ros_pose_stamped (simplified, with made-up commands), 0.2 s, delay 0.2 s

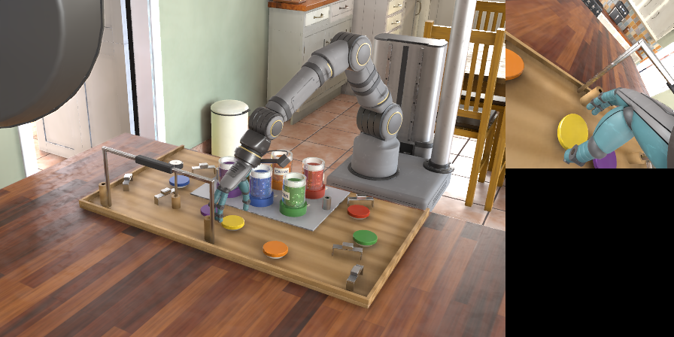R 586 -155 50, 0 0 -100, 94 -35 0, 66, tips 13 0 105, 20 79 105, 5 79 105. Base. Camera 1581 474 705, -78 -46 -42, -51 86 2
pose: {position: {x: 0.5861, y: -0.1555, z: 0.0495}, orientation: {x: 0.820, y: 0.572, z: -0.001, w: 0.000}}
gripper: {position: 0.0664}
thumb: {thumb_x: 0.0126, thumb_y: -0.0002, thumb_z: 0.1046}
index: {index_x: 0.0196, index_y: 0.0786, index_z: 0.1051}
middle: {middle_x: 0.0054, middle_y: 0.0790, middle_z: 0.1054}
base: {forward: 0.0000, left: 0.0000, turn_left: 0.000}

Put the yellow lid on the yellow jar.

pose: {position: {x: 0.5859, y: -0.1556, z: 0.0292}, orientation: {x: 0.820, y: 0.572, z: -0.001, w: 0.000}}
gripper: {position: 0.0598}
thumb: {thumb_x: 0.0126, thumb_y: 0.0055, thumb_z: 0.1051}
index: {index_x: 0.0196, index_y: 0.0747, index_z: 0.1056}
middle: {middle_x: 0.0054, middle_y: 0.0762, middle_z: 0.1054}
base: {forward: 0.0000, left: 0.0001, turn_left: 0.000}
